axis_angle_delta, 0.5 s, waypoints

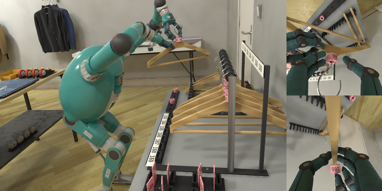R 499 33 306, 65 52 -55, -61 79 2, 6, tips 0 -11 145, 12 12 146, -12 11 146. L 523 84 359, 43 -34 -84, 61 79 -1, 41, tips 0 30 146, 12 -28 147, -12 -29 147. Base. Camera 752 -1447 547, -28 90 -33, 96 26 -10

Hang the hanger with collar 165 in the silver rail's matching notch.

right position: -1.7 -2.6 -0.4; rotation: 0.03 -0.04 -1.00 18.6; gripper: 0.0; thumb: 0.0 2.5 -1.4; index: 0.0 -2.0 -1.0; middle: 0.0 -2.2 -1.2
left position: -3.0 4.0 -2.0; rotation: 0.05 -0.03 -1.00 6.7; gripper: 4.2; thumb: 0.0 0.0 0.0; index: 0.0 0.0 0.0; middle: 0.0 0.0 0.0
base: 0.0 0.0 0.0
